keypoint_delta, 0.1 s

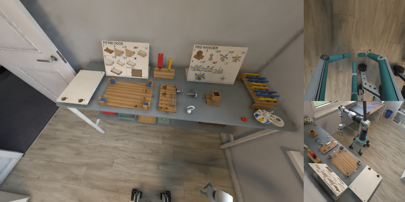R 438 1149 -145, -1 100 0, -51 0 -86, 26, tips 0 -19 200, 16 10 200, -17 10 200. Base. Camera 1539, -1 82 57, 100 1 0

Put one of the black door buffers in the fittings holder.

R479564465497501498502501505t500500500i500500500m500500500 B500500500
